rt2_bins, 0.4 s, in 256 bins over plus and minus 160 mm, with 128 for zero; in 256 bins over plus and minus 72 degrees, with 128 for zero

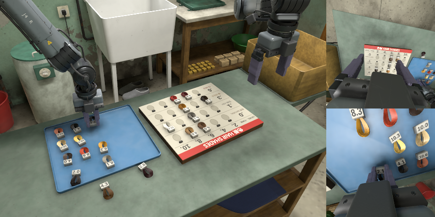R 74 -386 830, 0 0 -100, -17 -99 0, 23. L 388 63 1082, 0 0 -100, 0 -100 0, 94. Base. Camera 821 -481 1461, -70 35 -62, 45 89 1

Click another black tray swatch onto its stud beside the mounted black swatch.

0 143 174 154 128 128 132 255 128 128 128 128 128 128 0 128 128 128
